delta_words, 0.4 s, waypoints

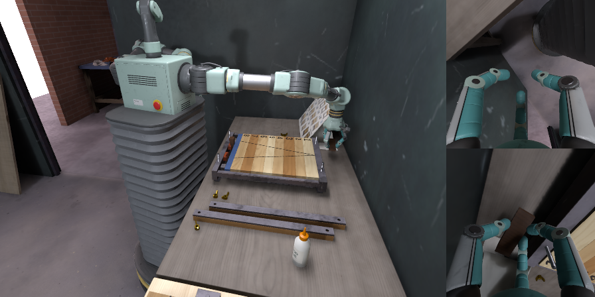R 508 576 1071, 2 100 -1, -96 2 29, 27, tips 0 -28 146, 12 13 143, -13 13 143. L -190 435 1426, 13 99 -2, -26 1 -97, 44, tips 0 30 147, 26 -15 146, -26 -15 147. Base. Camera 663, -1 48 88, 100 3 0

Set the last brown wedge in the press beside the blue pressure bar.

R left 68 up 89 away 46 tipaway 1 ccw 21 tipleft 4 close 15t500515495i494491496m506491496 L right 8 up 34 away 20 tipnear 10 ccw 34 tipright 9 close 1t500500500i500500500m500499500 B500500500
